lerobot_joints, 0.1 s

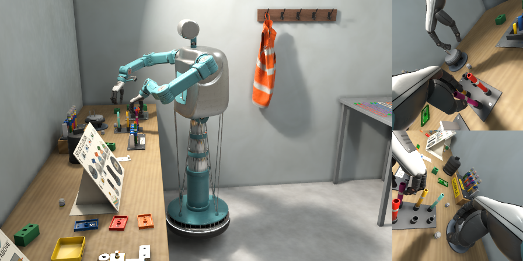R joints 75 66 -86 107 74 -44 8, 480 -270 1041, 0 0 -100, 81 59 0, 33, tips 15 23 125, 22 71 125, 4 71 126. L joints 62 3 -88 97 27 -77 65, 391 -120 988, -1 0 -100, -86 51 1, 20, tips 15 -29 124, 21 -64 125, 4 -65 125. Torso joints 431. Base. Camera 937 2237 1639, -36 -88 -31, -92 38 0
{"right_j1.pos": 75.2, "right_j2.pos": 65.7, "right_j3.pos": -86.1, "right_j4.pos": 106.7, "right_j5.pos": 74.4, "right_j6.pos": -43.9, "right_j7.pos": 8.3, "right_grip.pos": 34, "right_thumb_x.pos": 14.6, "right_thumb_y.pos": 22.9, "right_thumb_z.pos": 124.6, "right_index_x.pos": 21.7, "right_index_y.pos": 70.8, "right_index_z.pos": 125.0, "right_middle_x.pos": 4.3, "right_middle_y.pos": 70.8, "right_middle_z.pos": 125.6, "left_j1.pos": 62.3, "left_j2.pos": 2.7, "left_j3.pos": -87.9, "left_j4.pos": 97.2, "left_j5.pos": 27.1, "left_j6.pos": -76.9, "left_j7.pos": 64.5, "left_grip.pos": 21, "left_thumb_x.pos": 14.8, "left_thumb_y.pos": -29.0, "left_thumb_z.pos": 124.1, "left_index_x.pos": 21.4, "left_index_y.pos": -63.5, "left_index_z.pos": 125.2, "left_middle_x.pos": 4.0, "left_middle_y.pos": -64.7, "left_middle_z.pos": 125.1, "t1.pos": 431.2, "forward.pos": 0.0, "left.pos": 0.0, "turn_left.pos": 0.0}

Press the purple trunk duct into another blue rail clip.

{"right_j1.pos": 75.2, "right_j2.pos": 65.7, "right_j3.pos": -86.1, "right_j4.pos": 106.7, "right_j5.pos": 74.4, "right_j6.pos": -43.9, "right_j7.pos": 8.3, "right_grip.pos": 34, "right_thumb_x.pos": 14.7, "right_thumb_y.pos": 23.0, "right_thumb_z.pos": 124.6, "right_index_x.pos": 21.6, "right_index_y.pos": 70.9, "right_index_z.pos": 125.0, "right_middle_x.pos": 4.4, "right_middle_y.pos": 70.9, "right_middle_z.pos": 125.9, "left_j1.pos": 61.8, "left_j2.pos": 2.9, "left_j3.pos": -88.2, "left_j4.pos": 96.8, "left_j5.pos": 26.5, "left_j6.pos": -76.3, "left_j7.pos": 64.5, "left_grip.pos": 12, "left_thumb_x.pos": 14.8, "left_thumb_y.pos": -32.8, "left_thumb_z.pos": 124.1, "left_index_x.pos": 21.4, "left_index_y.pos": -59.0, "left_index_z.pos": 125.2, "left_middle_x.pos": 4.0, "left_middle_y.pos": -59.7, "left_middle_z.pos": 125.1, "t1.pos": 431.2, "forward.pos": 0.0, "left.pos": 0.0, "turn_left.pos": 0.0}
